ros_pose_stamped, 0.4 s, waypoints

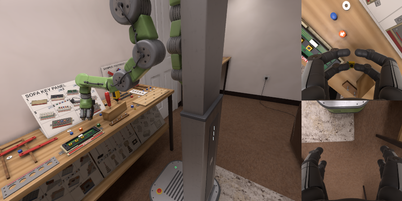R 67 -424 689, -1 0 -100, 100 -1 -1, 126, tips 18 -74 147, 18 74 147, -18 74 147, -18 -74 147. L 542 307 886, 14 13 -98, 72 -69 1, 8, tips 18 13 130, 18 -11 129, -18 -12 130, -18 13 130. Base. Camera -275 609 1330, 60 -68 -43, -78 -62 -9
right_pose: {position: {x: 0.0673, y: -0.4243, z: 0.6894}, orientation: {x: -0.709, y: -0.705, z: 0.003, w: 0.001}}
right_gripper: {position: 0.1261}
right_thumb: {thumb_x: 0.0184, thumb_y: -0.0739, thumb_z: 0.1467}
right_index: {index_x: 0.0184, index_y: 0.0737, index_z: 0.1467}
right_middle: {middle_x: -0.0184, middle_y: 0.0737, middle_z: 0.1467}
right_ring: {ring_x: -0.0184, ring_y: -0.0737, ring_z: 0.1467}
left_pose: {position: {x: 0.5422, y: 0.3068, z: 0.8861}, orientation: {x: -0.915, y: -0.392, z: -0.093, w: 0.032}}
left_gripper: {position: 0.0080}
left_thumb: {thumb_x: 0.0184, thumb_y: 0.0132, thumb_z: 0.1298}
left_index: {index_x: 0.0184, index_y: -0.0108, index_z: 0.1294}
left_middle: {middle_x: -0.0184, middle_y: -0.0120, middle_z: 0.1299}
left_ring: {ring_x: -0.0184, ring_y: 0.0130, ring_z: 0.1295}
base: {forward: 0.0000, left: 0.0000, turn_left: 0.000}

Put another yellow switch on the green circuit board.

right_pose: {position: {x: 0.0673, y: -0.4243, z: 0.6894}, orientation: {x: -0.709, y: -0.705, z: 0.002, w: 0.001}}
right_index: {index_x: 0.0184, index_y: 0.0736, index_z: 0.1467}
right_middle: {middle_x: -0.0184, middle_y: 0.0736, middle_z: 0.1467}
right_ring: {ring_x: -0.0184, ring_y: -0.0736, ring_z: 0.1467}
left_pose: {position: {x: 0.4811, y: 0.3641, z: 0.8752}, orientation: {x: -0.766, y: -0.637, z: -0.073, w: 0.058}}
left_gripper: {position: 0.0077}
left_thumb: {thumb_x: 0.0184, thumb_y: 0.0133, thumb_z: 0.1298}
left_index: {index_x: 0.0184, index_y: -0.0104, index_z: 0.1295}
left_middle: {middle_x: -0.0184, middle_y: -0.0100, middle_z: 0.1290}
left_ring: {ring_x: -0.0184, ring_y: 0.0111, ring_z: 0.1287}
base: {forward: -0.0001, left: -0.0002, turn_left: 0.000}
